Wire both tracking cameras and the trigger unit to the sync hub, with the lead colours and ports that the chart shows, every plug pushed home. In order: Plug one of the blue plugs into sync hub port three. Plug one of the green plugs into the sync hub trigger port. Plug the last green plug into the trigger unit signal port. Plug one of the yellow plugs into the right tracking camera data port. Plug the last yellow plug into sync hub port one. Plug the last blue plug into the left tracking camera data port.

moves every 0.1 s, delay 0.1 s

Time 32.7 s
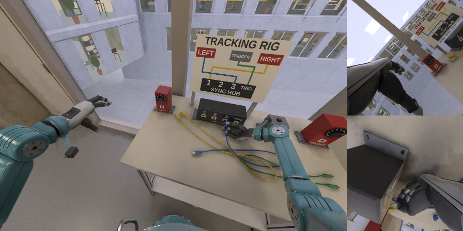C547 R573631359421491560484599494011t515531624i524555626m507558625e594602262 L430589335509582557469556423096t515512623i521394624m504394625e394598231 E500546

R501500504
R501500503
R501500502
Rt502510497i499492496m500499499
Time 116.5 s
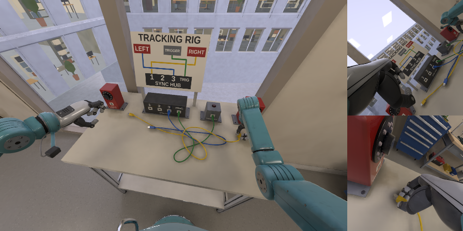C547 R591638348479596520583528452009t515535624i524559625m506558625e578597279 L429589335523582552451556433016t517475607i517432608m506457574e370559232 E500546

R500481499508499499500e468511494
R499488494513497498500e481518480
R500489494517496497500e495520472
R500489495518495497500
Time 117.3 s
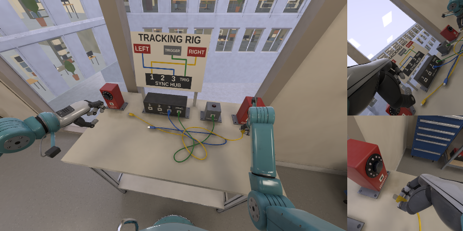C547 R591625347478580556588541476009t515535624i524559625m506558625e570609263 L429589335523582552451556433016t517475607i517432608m506457574e370559232 E500546

R501490495514488508500e529504472
R500490495513488508500e520503475
R500490495509490510500
R500490495503493513500
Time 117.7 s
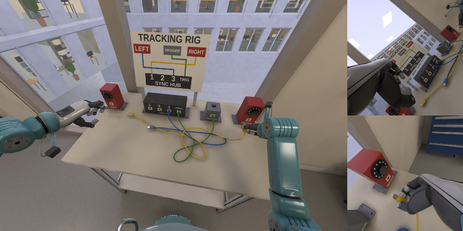C547 R590619345457563565583555501009t515535624i524559625m506558625e581611250 L429589335523582552451556433016t517475607i517432608m506457574e370559232 E500546

R500490495498496515500
R500489495494499516500
R500490495491499517500
R500490495490499517500
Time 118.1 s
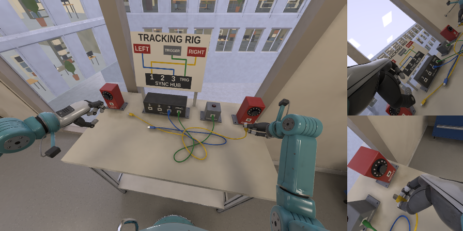C547 R590615343441555559568573499009t515535624i524559625m506558625e583609256 L429589335523582552451556433016t517475607i517432608m506457574e370559232 E500546

R499490494490502516500e512490516
R498490494489506514500t502514495i498492497e519490510
R499490494488508513500e526488506
R499490494488508513500e533485501
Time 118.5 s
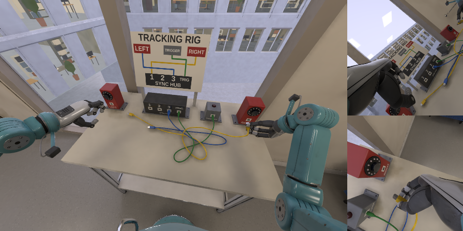C547 R589610340434551555550585482009t515534624i524559625m506558625e590605261 L429589335523582552451556433016t517475607i517432608m506457574e370559232 E500546

R500493496492505508500e525488498
Re510495499
hold
hold
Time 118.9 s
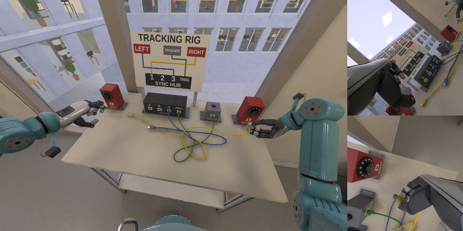C547 R589608339433550554543586473009t515534624i523559625m506558625e596602260 L429589335523582552451556433016t517475607i517432608m506457574e370559232 E500546

R500500500
hold
hold
hold
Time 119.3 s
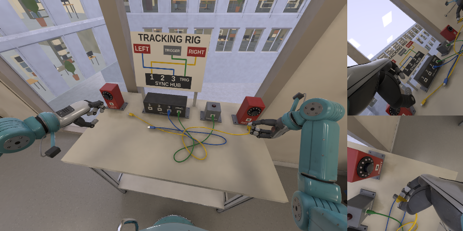C547 R589608339433550554543586473009t515534624i523559625m506558625e596602260 L429589335523582552451556433016t517475607i517432608m506457574e370559232 E500546

B498493504
B495480511
R502500499500500501500 B492465519
B490454526
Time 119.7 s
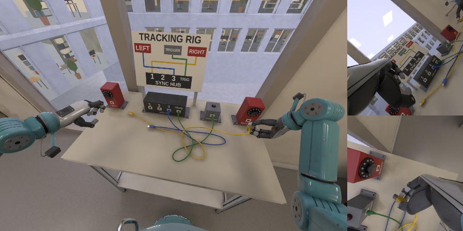C547 R589608339433550554543586473009t515534624i523559625m506558625e597602260 L429589335524582552451557433016t517475607i517432608m506457574e370559232 E500546

B488447529
B488446530
B489449528
B491457524
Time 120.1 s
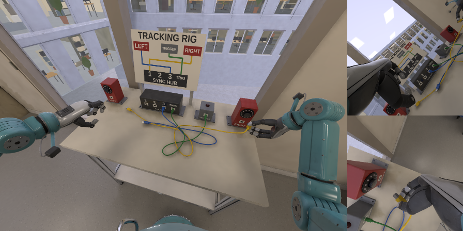C547 R588608339432550554542587473009t516534624i523559625m506558625e594602260 L429589335523582552451556434016t517475607i517432608m506457574e367559234 E500546

B493469518
B496484510
hold
hold
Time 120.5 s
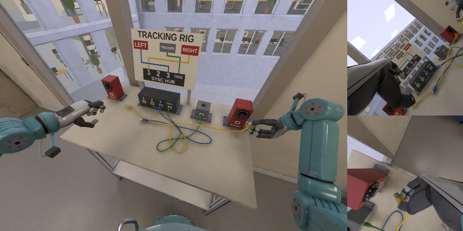C547 R588608339432549554542587473009t516534624i523559625m506558625e595602261 L429588335523582553451556433016t517475607i517432608m506457574e369559232 E500546

hold
hold
hold
hold
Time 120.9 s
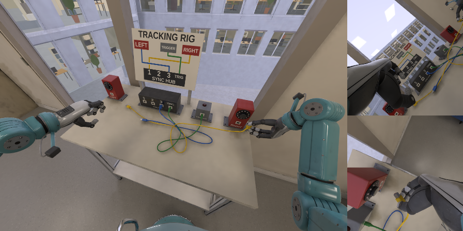C547 R588608339432550554542587473009t516534624i523559625m506558625e596602260 L429589335523582552451556433016t517475607i517432608m506457574e369559232 E500546

hold
hold
hold
hold
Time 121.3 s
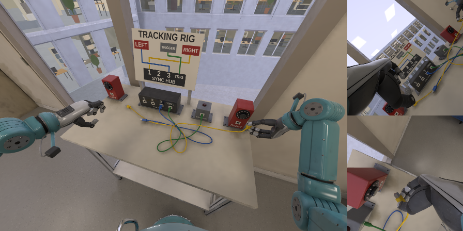C547 R589608339432550554542587473009t516534624i523559625m506558625e596602260 L429589335523582552451556433016t517475607i517432608m506457574e369559232 E500546

hold
hold
hold
hold
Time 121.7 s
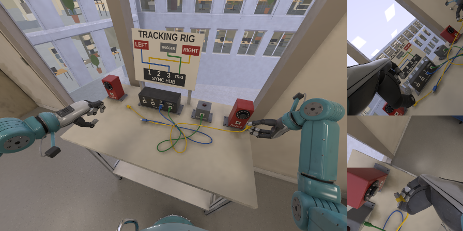C547 R589608339432550554542587473009t516534624i523559625m506558625e596602260 L429589335523582552451556433016t517475607i517432608m506457574e370559232 E500546

hold
hold
Rt500514495
hold
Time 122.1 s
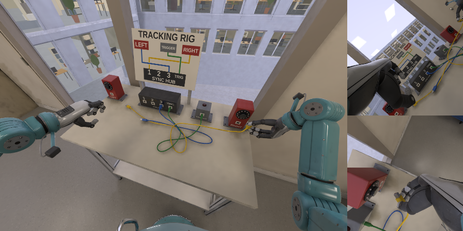C547 R589608339432550554542587473009t516534624i523559625m506558625e596602260 L429589335523582552451556433016t517475607i517432608m506457574e370559232 E500546

R499503500501500502500
R496515499505500507500e501507482
R494528498508501512500e503510468
R496533500510501515500e499511467
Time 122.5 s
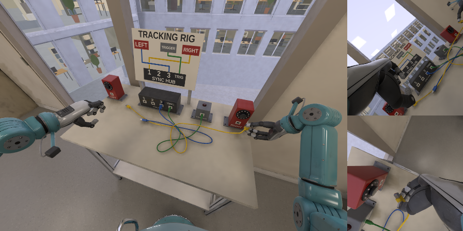C547 R587612339429542556536590477009t515534624i523558625m506558625e596603257 L429589334523582552451556433016t517475607i517432608m506457574e370559232 E500546

R498533504511501516500e490511476
R501531510511502516500e486510489
R504528516510502515500
R506521519509502513500
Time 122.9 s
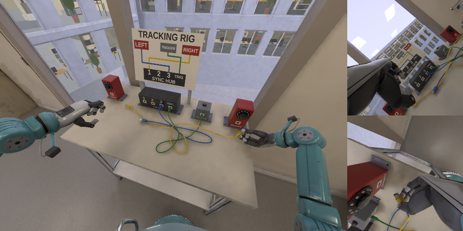C547 R587626343423512563510599493009t515534624i523558625m506558625e592608248 L429589335523582552451556433016t517475607i517432608m506457574e370559232 E500546

R506514519508501511500
R505507516
R504503512501501502500
R503500507
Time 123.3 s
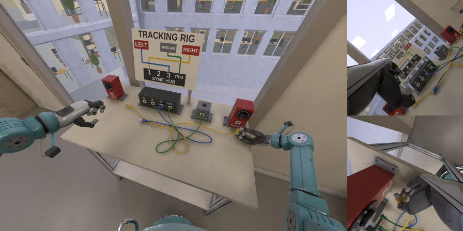C547 R589629350423500564500600500009t515534624i523558625m506558625e591607253 L429589334523582552451556433016t517475607i517432608m506457574e369559232 E500546

R501500502
hold
hold
hold
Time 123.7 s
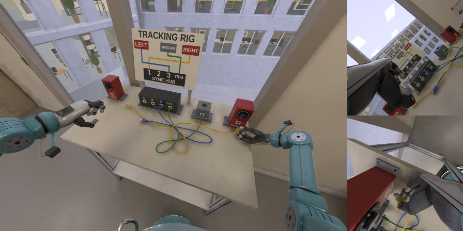C547 R589630351423500564500600500009t515534624i523558625m506558625e591606255 L429589334523582552451556433016t517475607i517432608m506457574e370559232 E500546

hold
R501500499 B500500501
R503500498500501500500 B500499504
R505500496 B499498507
R507500494500502500500 B499498510
R509499493500503500500 B499497512
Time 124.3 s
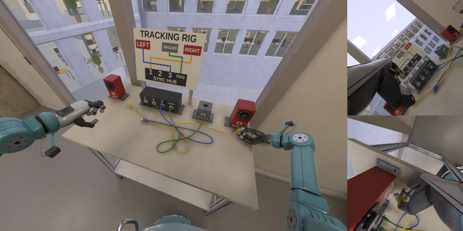C547 R591630349424500565500600500009t515534624i523558625m506558625e592607253 L429589334523582552451556433016t517475607i517432608m506457574e369559232 E500546

R509500492500503500500 B498496514
R511501491500503500500 B498495516
R512500489500504500500 B498495518
R513500488500504500500 B498495520
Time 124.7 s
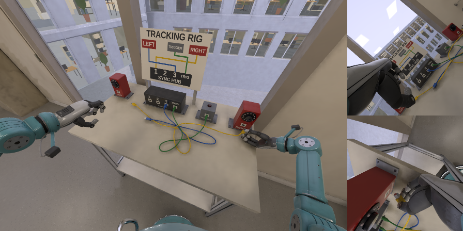C547 R595630346428500569500600500009t515534624i523558625m506558625e592607250 L429588335523582552451556433016t517475607i517432608m506457574e369559233 E500546

R512500488500504500500 B497495521
R513500487500505500500 B497494522
R513499486501505500500 B498494522
R513500486500504500500 B498494522
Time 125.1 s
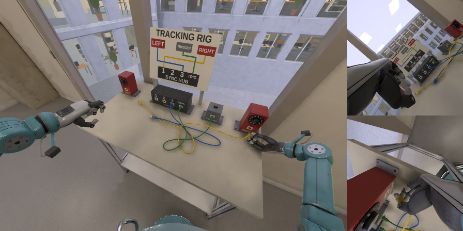C547 R602629340433500574500600500009t515534624i523558625m506558625e593609243 L429588335523582552451557433016t517475607i517432608m506457574e369559232 E500546

R513500486500504500500 B497494522
R512500486500505500500 B497494522
R511500485500505501500 B498494521
R511500487500504500500 B498495520
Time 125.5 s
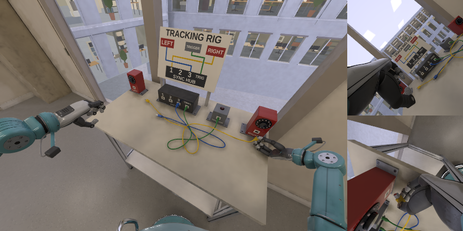C547 R607630334439500579500600500009t515534624i523558625m506558625e592609238 L429588335523582552451557434016t517475607i517432608m506457574e370559232 E500546

R510500489500503500500 B498495518
R508500489500503500500 B498496516
R507500490500503500500 B498496515
R506500491500503500500 B499497513
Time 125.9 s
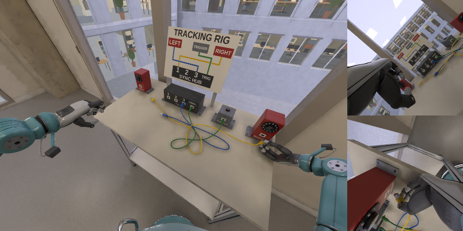C547 R611630330442500581500600500009t515534624i523558625m506558625e592610234 L429588334523582552451556433016t517475607i517432608m506457574e369559233 E500546

R505500493 B499497510
R504500496501501500500 B499498507
R503500497500501500500 B499499504
hold
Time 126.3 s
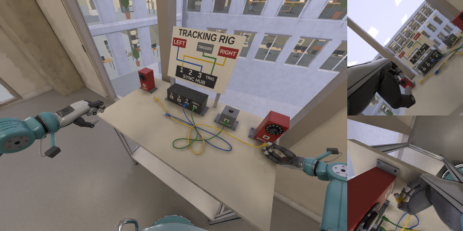C547 R613630327444500583500600500009t515534624i523558625m506558625e592610232 L429588334523582552451556433016t517475607i517432608m506457574e369559232 E500546

hold
hold
hold
hold
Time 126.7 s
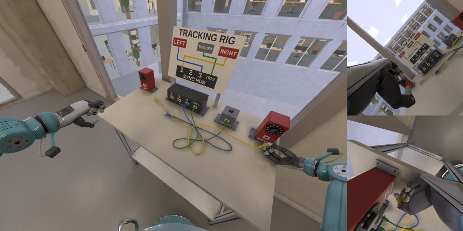C547 R613630327445500583500600500009t515534624i523558625m506558625e592610232 L429589334523582552451556433016t517475607i517432608m506457574e370559232 E500546

hold
hold
hold
hold
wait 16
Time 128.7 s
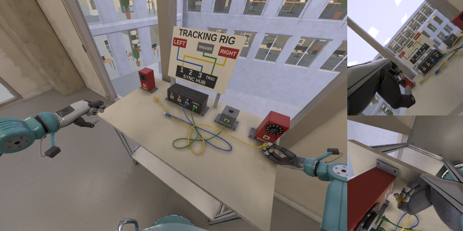C547 R613630327445500583500600500009t515534624i523558625m506558625e592610232 L429589334523582552451556433016t517475607i517432608m506457574e370559232 E500546

hold
hold
hold
hold
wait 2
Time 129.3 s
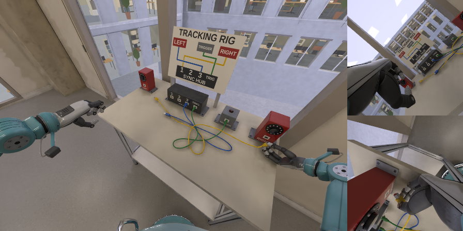C547 R613630327445500583500600500009t515534624i523558625m506558625e592610232 L429589334523582552451556433016t517475607i517432608m506457574e370559232 E500546

hold
hold
hold
hold
hold
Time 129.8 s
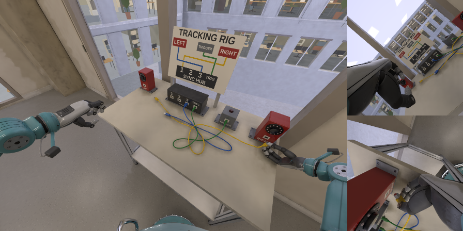C547 R613630327445500583500600500009t515534624i523558625m506558625e592610232 L429589334523582552451556433016t517475607i517432608m506457574e370559232 E500546

hold
hold
hold
R500500501499493500500
R500500503499485500500
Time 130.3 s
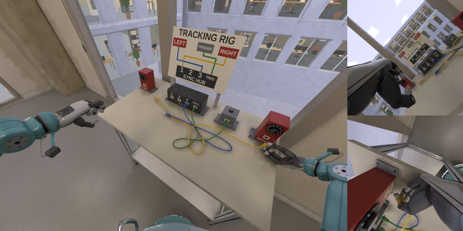C547 R613630327441501581500600499009t515534624i523558625m506558625e594609233 L429589335523582552451556433016t517475607i517432608m506457574e370559232 E500546

R501501504499482499500
R502501504499482499500
R501500504498482499500
R501499505498482499500
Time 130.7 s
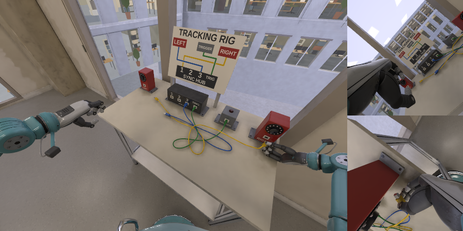C547 R613630328424502565501600498009t515534624i523558625m506558625e601605239 L429589334523582552451556433016t517475607i517432608m506457574e370559232 E500546

R502500505498482499500
R503500504499483500500
R503499504499488500500
R503499504499494499500
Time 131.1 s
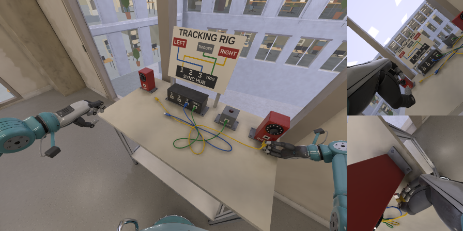C547 R613630329410504544502600496009t515534624i523558624m506558625e609597250 L429589334523582552451556433016t517475607i517432608m506457574e369559232 E500546

hold
R501500501
hold
hold
hold
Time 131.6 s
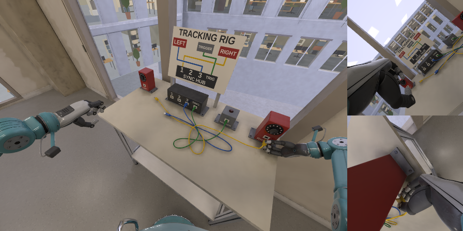C547 R613630330409505541504600496009t515534624i523558624m506558625e611594254 L429589334523582552451556433016t517475607i517432608m506457574e370559232 E500546

hold
hold
hold
hold
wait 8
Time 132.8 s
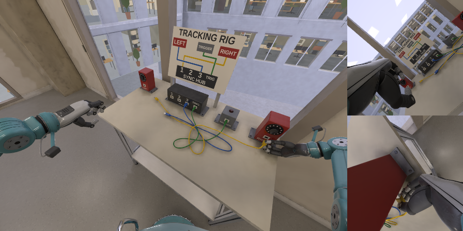C547 R613630330409505541504600496009t515534624i523558624m506558625e611594254 L429589334523582552451556433016t517475607i517432608m506457574e370559232 E500546

hold
hold
hold
hold
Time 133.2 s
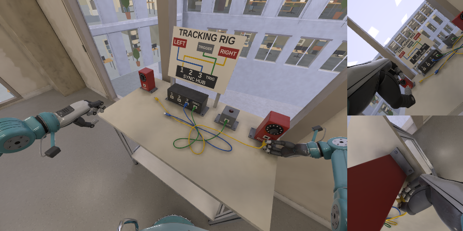C547 R613630330409505541504600496009t515534624i523558624m506558625e611594254 L429589334523582552451556433016t517475607i517432608m506457574e370559232 E500546

hold
hold
hold
hold
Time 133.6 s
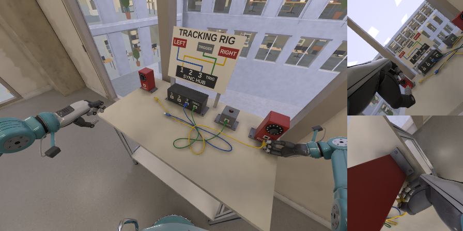C547 R613630330409505541504600496009t515534624i523558624m506558625e611594254 L429589334523582552451556433016t517475607i517432608m506457574e370559232 E500546

hold
hold
hold
hold
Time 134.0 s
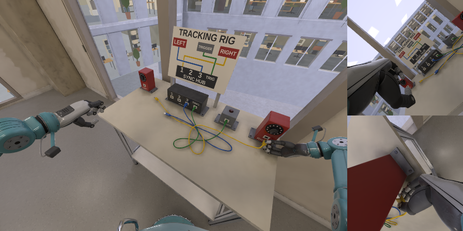C547 R613630330409505541504600496009t515534624i523558624m506558625e611594254 L429589334523582552451556433016t517475607i517432608m506457574e370559232 E500546

hold
hold
hold
hold
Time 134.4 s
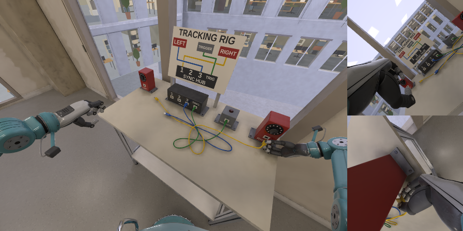C547 R613630330409505541504600496009t515534624i523558624m506558625e611594254 L429589334523582552451556433016t517475607i517432608m506457574e370559232 E500546

hold
hold
hold
hold
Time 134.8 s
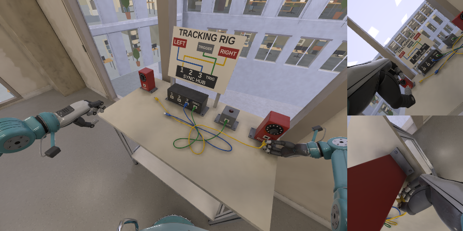C547 R613630330409505541504600496009t515534624i523558624m506558625e611594254 L429589334523582552451556433016t517475607i517432608m506457574e370559232 E500546

hold
hold
hold
hold
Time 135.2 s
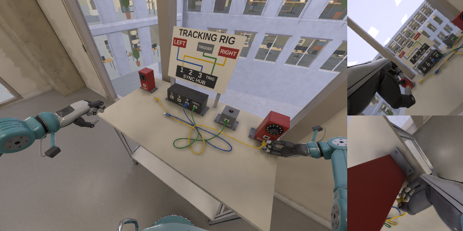C547 R613630330409505541504600496009t515534624i523558624m506558625e611594254 L429589334523582552451556433016t517475607i517432608m506457574e370559232 E500546

hold
hold
hold
hold
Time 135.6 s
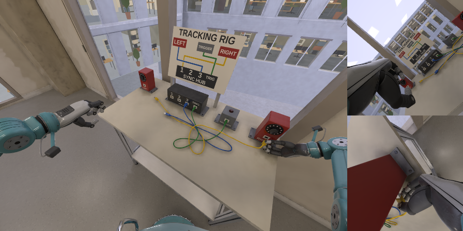C547 R613630330409505541504600496009t515534624i523558624m506558625e611594254 L429589334523582552451556433016t517475607i517432608m506457574e370559232 E500546

hold
hold
hold
hold
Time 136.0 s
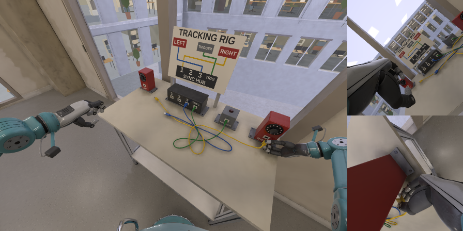C547 R613630330409505541504600496009t515534624i523558624m506558625e611594254 L429589334523582552451556433016t517475607i517432608m506457574e370559232 E500546

hold
hold
hold
hold
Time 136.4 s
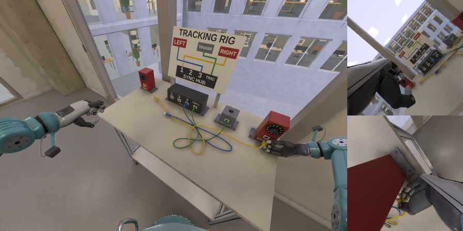C547 R613630330409505541504600496009t515534624i523558624m506558625e611594254 L429589334523582552451556433016t517475607i517432608m506457574e370559232 E500546

hold
hold
hold
hold
hold
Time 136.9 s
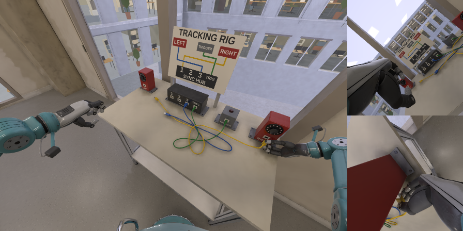C547 R613630330409505541504600496009t515534624i523558624m506558625e611594254 L429589334523582552451556433016t517475607i517432608m506457574e370559232 E500546

hold
hold
hold
hold
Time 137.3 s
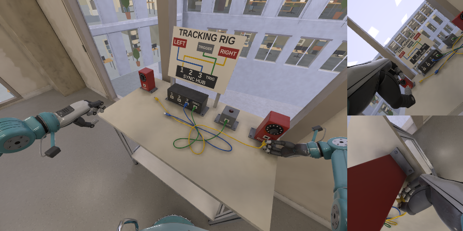C547 R613630330409505541504600496009t515534624i523558624m506558625e611594254 L429589334523582552451556433016t517475607i517432608m506457574e370559232 E500546

hold
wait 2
Rt501514496i499492497
hold
hold
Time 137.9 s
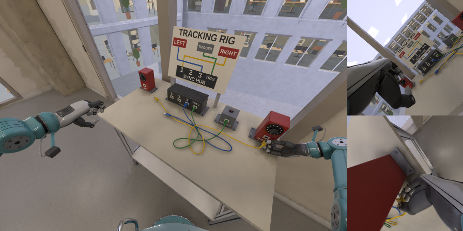C547 R613630330409505541504600496009t515534624i523558624m506558625e611594254 L429589334523582552451556433016t517475607i517432608m506457574e370559232 E500546

hold
hold
hold
hold
